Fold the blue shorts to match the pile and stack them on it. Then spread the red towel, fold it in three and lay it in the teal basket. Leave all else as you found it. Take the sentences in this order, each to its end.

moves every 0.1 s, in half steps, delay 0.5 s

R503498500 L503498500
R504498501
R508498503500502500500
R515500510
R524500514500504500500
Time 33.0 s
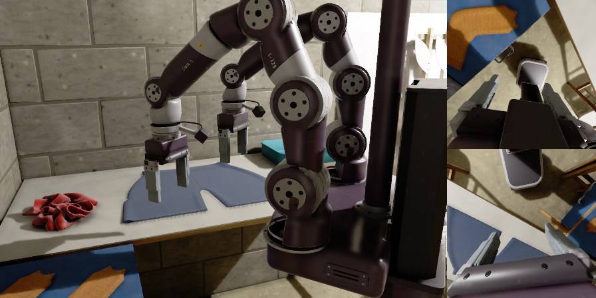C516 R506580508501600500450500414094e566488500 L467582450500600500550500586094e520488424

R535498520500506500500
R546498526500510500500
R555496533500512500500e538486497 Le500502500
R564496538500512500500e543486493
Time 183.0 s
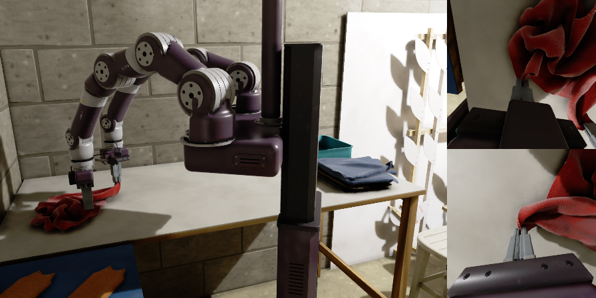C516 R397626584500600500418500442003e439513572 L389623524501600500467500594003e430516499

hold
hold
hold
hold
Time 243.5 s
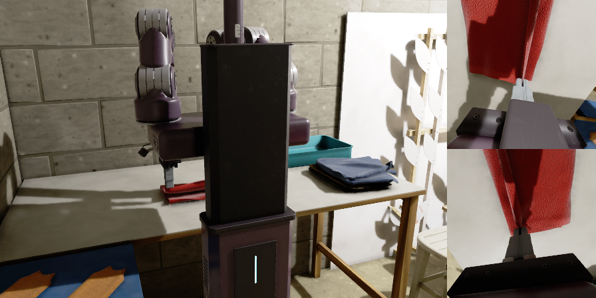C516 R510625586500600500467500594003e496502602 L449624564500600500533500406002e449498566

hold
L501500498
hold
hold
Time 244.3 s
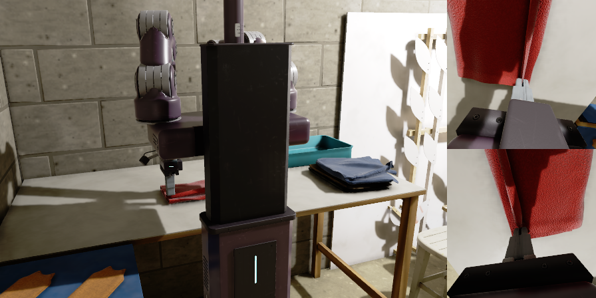C516 R511630584500600500467500594003e495507603 L450629562500600500533500406002e450502567

R504498488 L502498491
R505500491500502500520 L502498491500500500514
R503500492 L503500490
R503498490500500500512 L504500488500500500512
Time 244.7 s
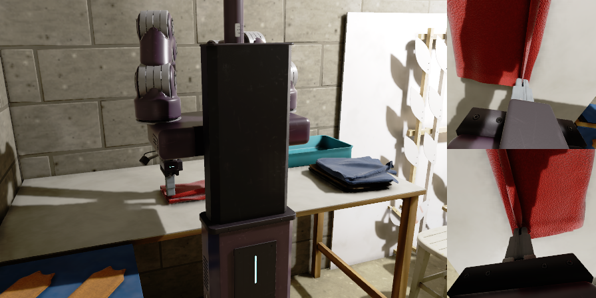C516 R511630583500600499467501594003e495507603 L450629562500600500533500406002e450502567

R504496488 L505496487
R505494487500500500506 L504494488500498500506
R505490487 L504490488
R504486488 L503486490500500500500
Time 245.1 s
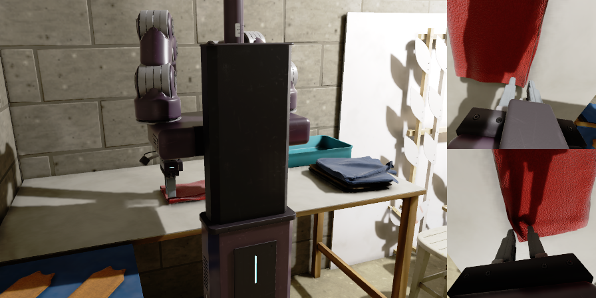C516 R512630581500600499468501595028e494508602 L450629560500600500532500405028e450502567

R502480494 L502478494
R501474498 L501474498
R498472506 L499474504
R497476508 L498476509
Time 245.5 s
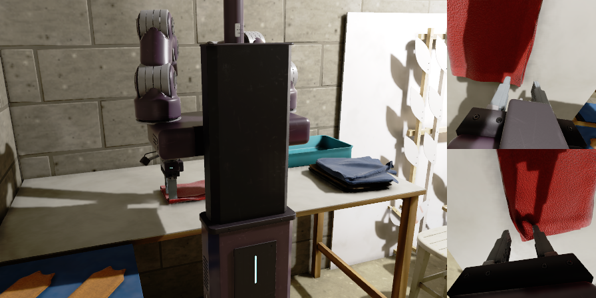C516 R512629579500600499468501595046e493508601 L451628558500600500533500406046e451502566

R498486506 L498484506
hold
R500498500
hold
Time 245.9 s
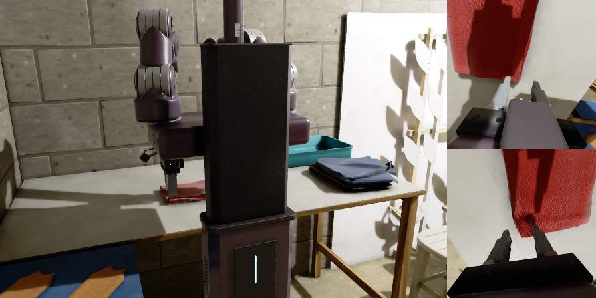C516 R513625578500600499468501595046e494502600 L451624557500600500533500406046e451497564

L501500498
R501500498
Re495504503 L501500498e502502504
Re492506507 Le500502510
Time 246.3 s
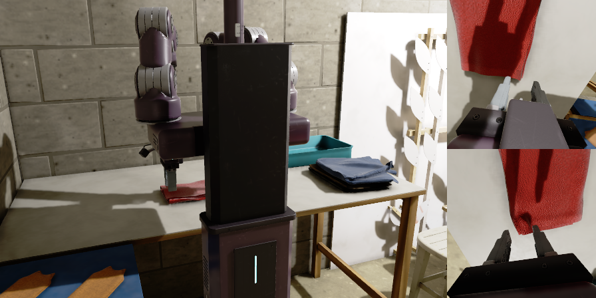C516 R512622580500600499468501595046e495500600 L451621559500600500533500405046e451495564

R501500498e492506507 L500500500e501504511
Re495506506 Le500502510
hold
hold
hold
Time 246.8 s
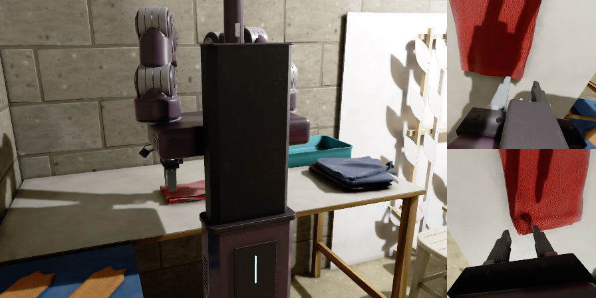C516 R512622580500600499468501595046e494500600 L451622558500600500533500405046e451495565

hold
hold
hold
hold
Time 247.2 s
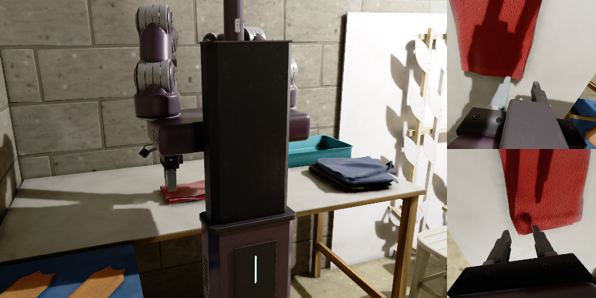C516 R512622580500600499468501595046e493501601 L451622559500600500533500405046e451495566

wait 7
R501498498 L501498498
R501488498e500488500 L501488498e500488500
R501470498e500472500 L501470498e500472500
R501454498e500456500 L501454498e500456500
R500446497e501448498 L501446498e500448497
R500444497e501444498 L500444497e500444497
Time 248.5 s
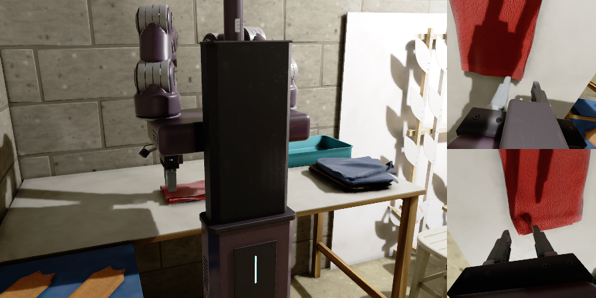C516 R512622580500600499468501595046e494501601 L451622559500600500533500406046e451495566

R501446498e501446498 L500446497e498448499
R501456498e499458502 L500456500e500458503
R501472498e498476503 L501472498e501474506
hold
